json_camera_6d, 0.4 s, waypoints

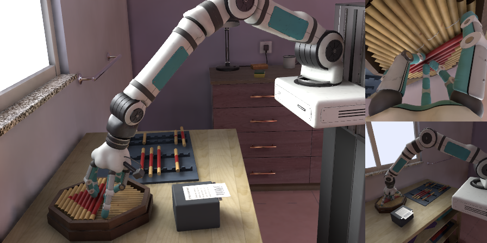R -221 192 1140, -33 89 32, -94 -32 -8, 16, tips 0 -16 147, 95 -31 142, 9 13 146, -9 13 147, -95 -31 142. Base. Camera 588, -4 -95 -31
{"arm": {"position": [-0.221, 0.192, 1.140], "rotation": [-0.029, 0.325, -0.945, -0.943, -0.322, -0.081], "gripper": 0.016, "thumb": [0.000, -0.016, 0.147], "index": [0.095, -0.031, 0.142], "middle": [0.009, 0.013, 0.146], "ring": [-0.009, 0.013, 0.147], "little": [-0.095, -0.031, 0.142]}, "base": [0.000, 0.000, 0.000]}

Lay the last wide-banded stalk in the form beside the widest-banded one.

{"arm": {"position": [-0.226, 0.190, 1.139], "rotation": [-0.028, 0.325, -0.945, -0.943, -0.322, -0.083], "gripper": 0.023, "thumb": [0.000, -0.019, 0.147], "index": [0.112, -0.036, 0.131], "middle": [0.011, 0.016, 0.146], "ring": [-0.011, 0.016, 0.147], "little": [-0.111, -0.036, 0.130]}, "base": [0.000, 0.000, 0.000]}
